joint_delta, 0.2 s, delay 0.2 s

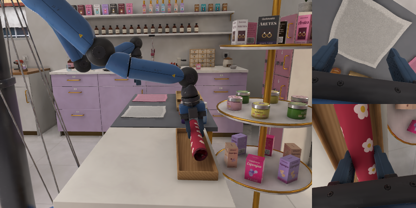R joints 5 36 43 -2 -70 101, 661 -274 71, 15 -5 -99, 95 -27 15, 38. L joints 11 16 99 0 -115 -11, 510 301 196, 0 0 -100, 0 100 0, 94. Torso joints 795. Base. Camera 348 -1055 407, 19 95 -25, 98 -20 -2

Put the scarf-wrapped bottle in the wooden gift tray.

R502553387499562500491 L500499501500499500500 B500500500
